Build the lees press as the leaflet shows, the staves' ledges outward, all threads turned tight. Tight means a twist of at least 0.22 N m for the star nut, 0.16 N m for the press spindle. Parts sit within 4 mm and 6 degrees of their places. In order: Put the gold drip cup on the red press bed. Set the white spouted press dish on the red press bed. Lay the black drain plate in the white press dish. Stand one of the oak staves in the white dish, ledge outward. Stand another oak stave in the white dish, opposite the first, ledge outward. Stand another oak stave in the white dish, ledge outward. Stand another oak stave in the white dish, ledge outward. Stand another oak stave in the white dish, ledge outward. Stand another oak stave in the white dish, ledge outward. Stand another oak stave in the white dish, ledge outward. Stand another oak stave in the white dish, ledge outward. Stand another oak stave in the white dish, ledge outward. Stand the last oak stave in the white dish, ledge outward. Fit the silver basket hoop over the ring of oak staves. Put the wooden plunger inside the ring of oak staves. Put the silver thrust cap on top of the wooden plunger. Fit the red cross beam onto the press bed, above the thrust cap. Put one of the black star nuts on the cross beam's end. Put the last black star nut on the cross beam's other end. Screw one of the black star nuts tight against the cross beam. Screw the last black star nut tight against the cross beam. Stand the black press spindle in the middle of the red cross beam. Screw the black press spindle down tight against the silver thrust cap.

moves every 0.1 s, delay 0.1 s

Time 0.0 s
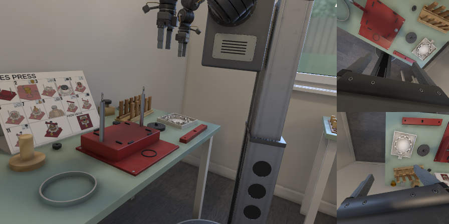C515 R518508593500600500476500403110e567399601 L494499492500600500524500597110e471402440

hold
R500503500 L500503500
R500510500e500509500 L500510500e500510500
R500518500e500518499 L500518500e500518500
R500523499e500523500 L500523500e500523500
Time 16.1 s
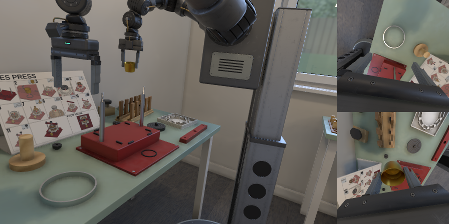C515 R453525533500600496600500496057e496436580 L441530399500600500406500535110e467441347

R504500438501475500500e478492453
R503500437501474500500e480492448
R503499437501475501500e483494447
R503499440501476501500
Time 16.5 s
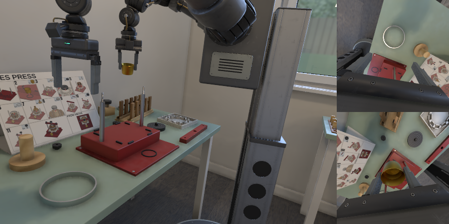C515 R455525507501600498594500533057e487433559 L441530399500600500406500535110e467441347

R503500447501479501500
R502500458501483501500
R502500472500488501500
R501499486500494500500
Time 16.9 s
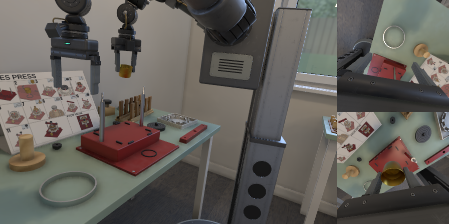C515 R456525485500600500581500559057e483432539 L441530399500600500406500535110e467441347

R500499495500498500500
hold
R500500501
hold
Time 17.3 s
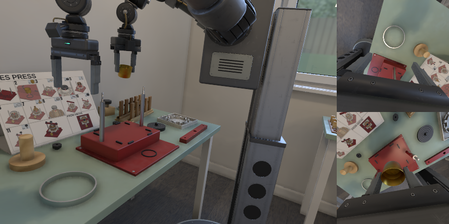C515 R457525483500600500579500562057e482432535 L441530399500600500406500535110e467441347

hold
B499500499
B495500491
B487500477
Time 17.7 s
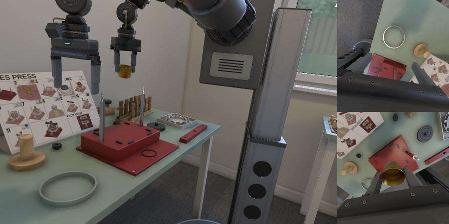C515 R457525483500600500579500561057e482432535 L441530399500600500407500535110e467441347

R502499501 B479501461
L503498502 B471501447
L503497503 B465502438
R503499501 L503498502 B463502433
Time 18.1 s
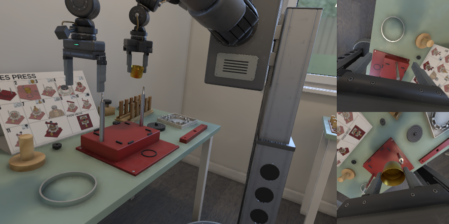C515 R467525493500600500585500553057e499432542 L442530410500600500411500545110e464441357

B462502432
B463502436
B467502441
B474501453
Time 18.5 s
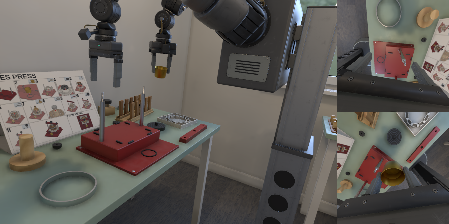C515 R492525507500600500594500534057e532432549 L451530432500600500422500562110e459441375

L499500500 B482501469
B491501484
R496501499 L497502498 B497500500
B499500516
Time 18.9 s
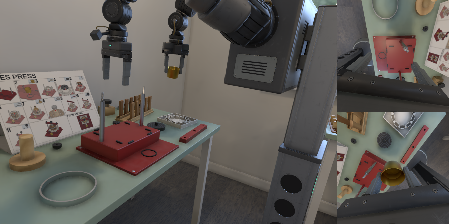C515 R506525512500600500597500524057e550432550 L457529442500600500429500571110e459440384

B500500531
L501499498 B499500543
R501498498 L501499498 B498500555
L501500498500499500500 B498500563
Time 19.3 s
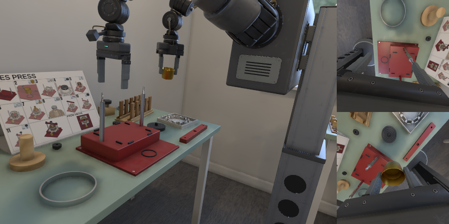C515 R499525502500600500594500534057e542432545 L458530427500600500422500563110e465441372

R500499498 L500500498 B498500569
B497500572
B497500570
B498500568
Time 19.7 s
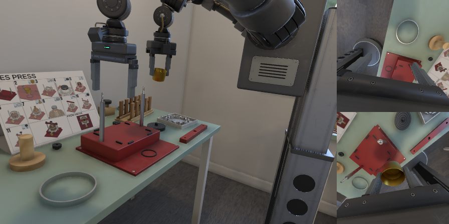C515 R491525479500600500585500553057e524432530 L466530397500600500410500544110e484441346

B498500562
R500500501 B498500552
B498500540
B499500526
